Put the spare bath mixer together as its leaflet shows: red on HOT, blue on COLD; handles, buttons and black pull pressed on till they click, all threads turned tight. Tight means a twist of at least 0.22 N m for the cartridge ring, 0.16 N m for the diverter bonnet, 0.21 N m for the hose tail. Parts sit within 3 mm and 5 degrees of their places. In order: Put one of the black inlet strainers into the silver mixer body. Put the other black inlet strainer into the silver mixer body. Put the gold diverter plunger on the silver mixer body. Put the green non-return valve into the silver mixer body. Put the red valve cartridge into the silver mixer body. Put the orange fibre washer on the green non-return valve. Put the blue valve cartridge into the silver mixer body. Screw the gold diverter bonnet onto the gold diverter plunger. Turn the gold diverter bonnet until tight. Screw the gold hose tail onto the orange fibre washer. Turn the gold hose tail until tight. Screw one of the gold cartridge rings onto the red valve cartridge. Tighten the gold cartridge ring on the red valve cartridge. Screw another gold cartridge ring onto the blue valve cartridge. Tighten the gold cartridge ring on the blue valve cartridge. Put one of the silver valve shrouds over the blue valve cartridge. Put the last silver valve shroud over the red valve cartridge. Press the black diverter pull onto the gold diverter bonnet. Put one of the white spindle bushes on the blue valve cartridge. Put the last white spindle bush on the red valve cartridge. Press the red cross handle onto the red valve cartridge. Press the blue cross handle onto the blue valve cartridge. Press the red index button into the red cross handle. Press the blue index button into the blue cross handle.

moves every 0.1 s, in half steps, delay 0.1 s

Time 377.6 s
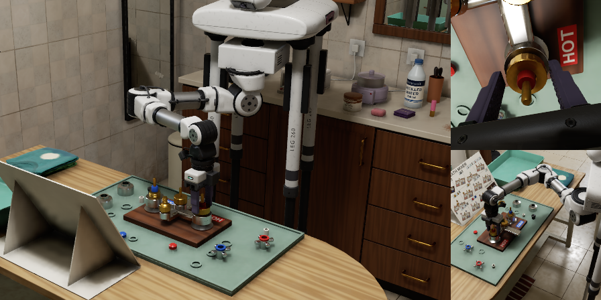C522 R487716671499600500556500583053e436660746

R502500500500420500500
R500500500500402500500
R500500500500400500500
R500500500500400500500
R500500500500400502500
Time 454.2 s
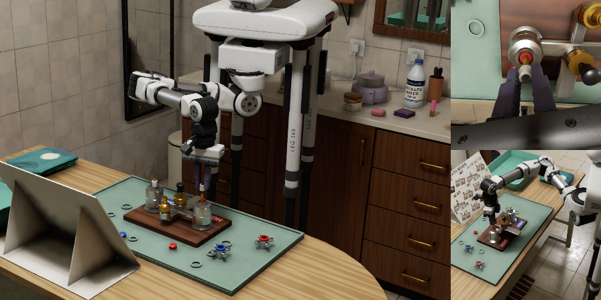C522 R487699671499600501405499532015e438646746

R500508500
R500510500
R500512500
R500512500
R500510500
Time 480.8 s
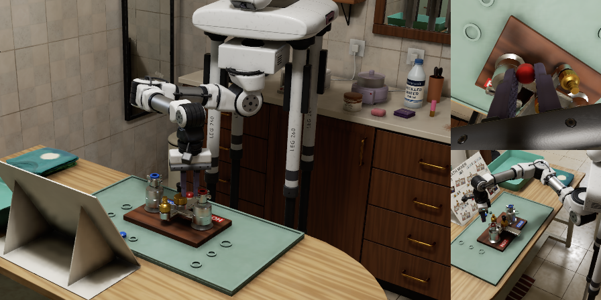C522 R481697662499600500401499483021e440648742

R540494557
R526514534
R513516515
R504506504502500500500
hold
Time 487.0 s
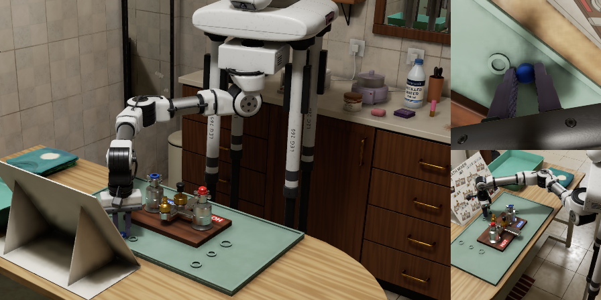C522 R432731659500600502403500474021e435668749

R516440531
R523430548
R528428558
R532428562
R532426562
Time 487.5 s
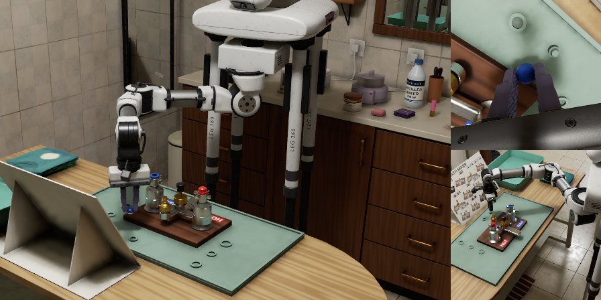C522 R437715669499600501403500474021e432660758

R532426562e495468550
R534430564e497470550
R535436569e496476558
R537452573e498480560
R537472573
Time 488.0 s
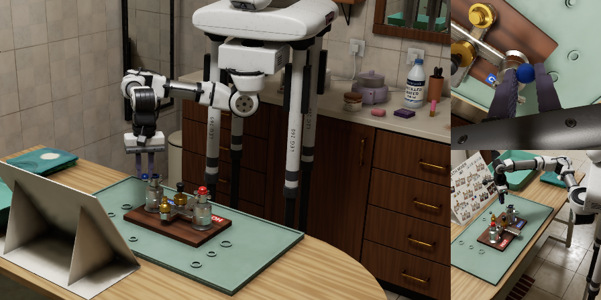C522 R446697687499600501403499475021e431652773

R526498554
R516516533
R507516515
R502506504
hold
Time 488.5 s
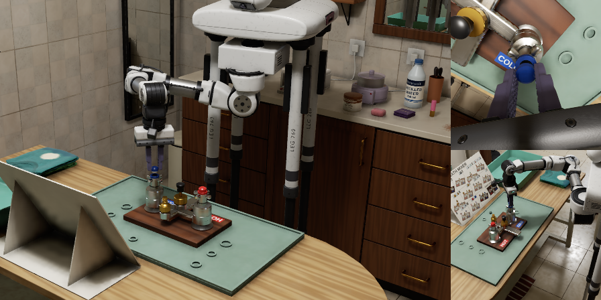C522 R451697697500600501403500475021e430652784

hold
R500510500
R500520500
R500524500
R500520500
hold
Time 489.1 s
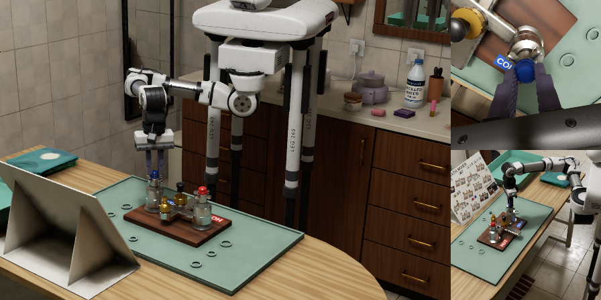C522 R451701697500600501403500475021e430653784

hold
R500502500
R500498500
R500496500
hold
hold
R500500500
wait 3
R500500500500500500513
hold
hold
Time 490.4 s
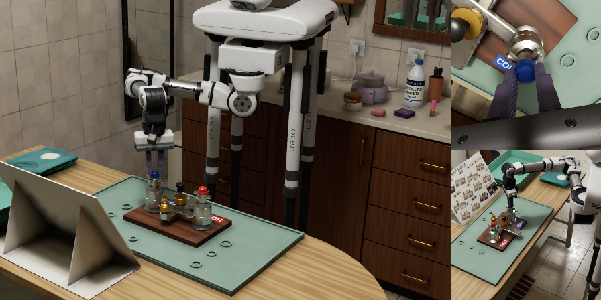C522 R451701697500600501403500475021e430653784

hold
hold
hold
R502478500
R504454502
R509434515e511444511
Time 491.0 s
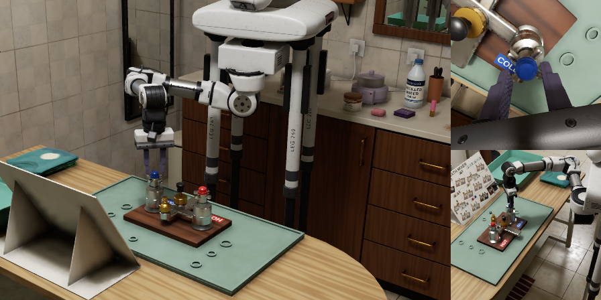C522 R451698697500600501403500475034e430653784

R520426527e516430525
R533428544e518440537
R544440559
R546450563
R544456561
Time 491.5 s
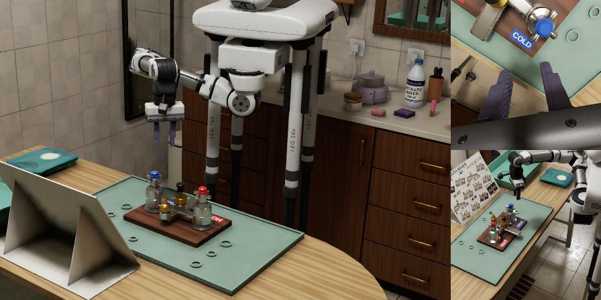C522 R460678710499600500403499475034e435637794

R535466548
R524476534502500498500
R513488517
hold
hold
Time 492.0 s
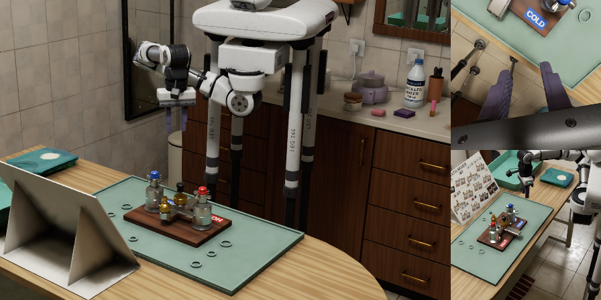C522 R465673717500600501403500474034e437635800

hold
hold
hold
hold
hold
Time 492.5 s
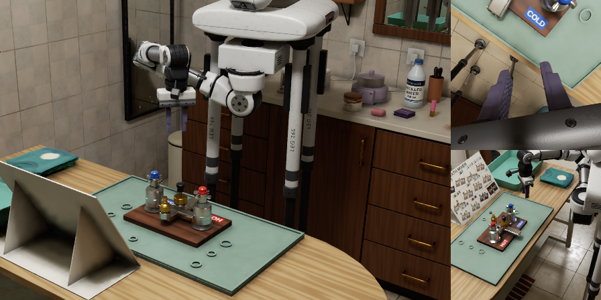C522 R465673717500600501403500474034e437635800

hold
hold
hold
hold
hold
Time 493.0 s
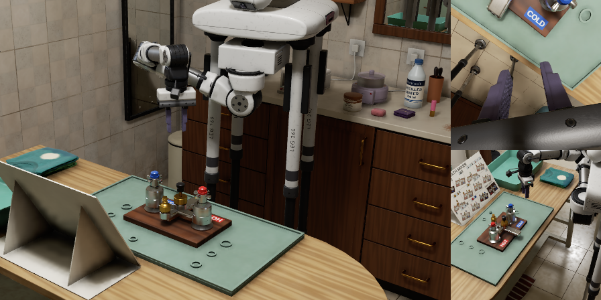C522 R465673717500600501403500474034e437635800

done
